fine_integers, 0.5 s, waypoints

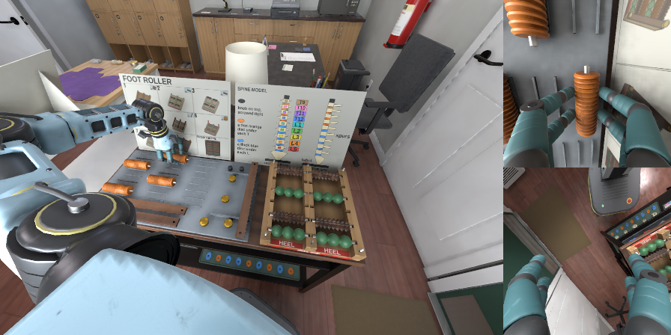R 316 -301 264, 0 0 -100, 16 99 0, 112, tips 19 -66 131, 19 66 131, -19 66 131, -19 -66 131. L 375 586 33, 10 5 -99, 91 40 11, 31, tips 19 23 131, 19 -24 131, -19 -24 131, -19 23 131. Base. Head 33 49. Camera 117 44 549, 55 36 -75, 55 -84 0
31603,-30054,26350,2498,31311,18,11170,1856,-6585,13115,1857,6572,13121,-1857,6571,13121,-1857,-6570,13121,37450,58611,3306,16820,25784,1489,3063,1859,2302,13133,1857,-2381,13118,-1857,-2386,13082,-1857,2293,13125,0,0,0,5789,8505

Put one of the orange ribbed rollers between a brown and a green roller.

31595,-30070,26350,2373,31328,2,11170,1856,-6583,13116,1857,6567,13123,-1857,6567,13123,-1857,-6567,13123,37815,57488,8446,16821,25784,1486,1338,1859,1238,12777,1857,-726,12568,-1857,-734,12567,-1857,662,12499,10,-28,-4,5786,8505
